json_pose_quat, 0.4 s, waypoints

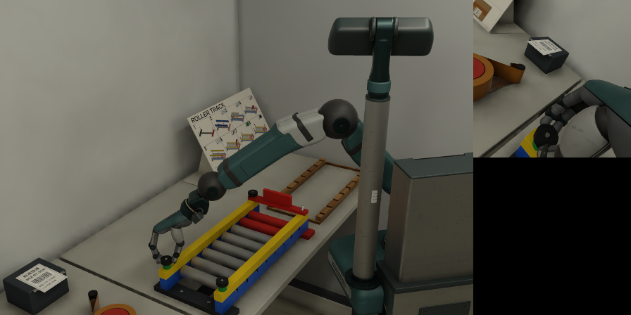R 117 650 104, -22 11 -97, 43 90 0, 21, tips 10 30 123, 25 65 125, 6 66 124. Base. Camera -1142 654 955, 90 -14 -41, -17 -99 -2
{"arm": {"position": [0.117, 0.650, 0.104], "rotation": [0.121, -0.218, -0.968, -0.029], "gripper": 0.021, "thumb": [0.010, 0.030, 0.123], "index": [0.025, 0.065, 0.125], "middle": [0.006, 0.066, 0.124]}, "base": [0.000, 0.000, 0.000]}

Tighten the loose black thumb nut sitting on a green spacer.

{"arm": {"position": [0.118, 0.649, 0.104], "rotation": [0.192, -0.300, -0.932, -0.062], "gripper": 0.006, "thumb": [0.025, 0.059, 0.111], "index": [0.022, 0.050, 0.120], "middle": [0.006, 0.053, 0.119]}}
